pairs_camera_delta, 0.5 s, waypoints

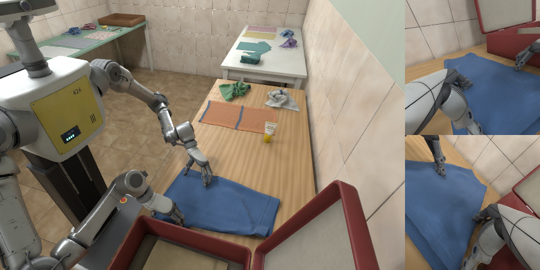R -143 337 868, 0 83 56, 98 11 -16, 104, tips 9 -10 133, 25 113 135, 6 113 135, -11 114 132. L -35 206 1018, -18 94 28, -85 -29 44, 104, tips 9 10 133, 25 -112 135, 7 -112 136, -12 -113 132. Base. Camera 834, 0 -77 -64

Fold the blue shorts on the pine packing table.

R: position x=+0 y=-12 z=-10 rotation rx=+0.0 ry=+0.0 rz=+0.1 grip=-17 thumb thumb_x=+2 thumb_y=+12 thumb_z=+0 index index_x=+0 index_y=-11 index_z=+0 middle middle_x=+0 middle_y=-11 middle_z=+0 ring ring_x=+0 ring_y=-11 ring_z=+0 | L: position x=+0 y=-9 z=-8 rotation rx=-0.2 ry=+0.0 rz=-0.1 grip=-18 thumb thumb_x=+2 thumb_y=-13 thumb_z=+1 index index_x=+0 index_y=+11 index_z=+1 middle middle_x=+0 middle_y=+11 middle_z=+0 ring ring_x=+0 ring_y=+10 ring_z=+0 | base forward=+0 left=+0 turn_left=+0.0
